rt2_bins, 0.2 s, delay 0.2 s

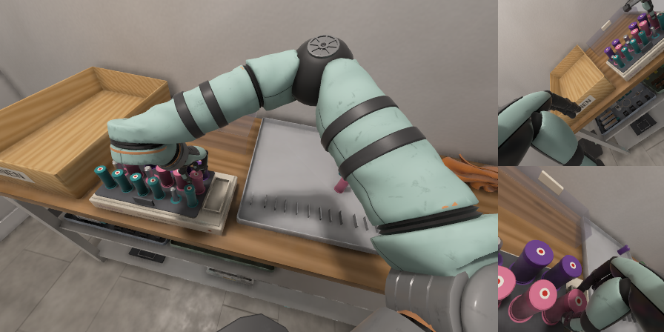R 502 -92 914, 0 0 -100, 38 -92 0, 18, tips 12 18 104, 12 59 105, 6 38 53. L 439 432 1094, 0 0 -100, -87 50 0, 81, tips 13 10 103, 18 -89 104, 3 -90 105. Base. Head -27 37. Camera 176 -38 1300, 58 -37 -73, -44 -89 9

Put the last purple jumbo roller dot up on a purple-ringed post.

0 128 118 144 128 128 128 179 129 128 128 128 130 128 128 128 132 128 128 128 128 128 128 0 128 128 128 128 128 128 128 128 128 128 128 128 128 128
